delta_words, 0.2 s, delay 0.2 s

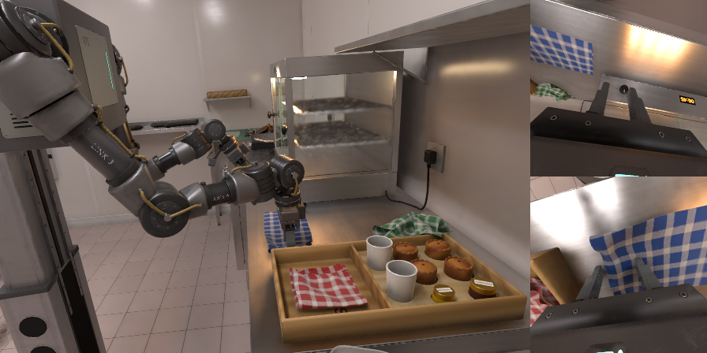R 35 442 783, 0 100 2, -7 -2 100, 56. L -61 334 1099, 59 81 4, -7 0 100, 33. Base. Camera 456, -2 30 95, 100 7 0

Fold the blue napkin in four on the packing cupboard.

R away 6 tipaway 1 close 18 B500500500
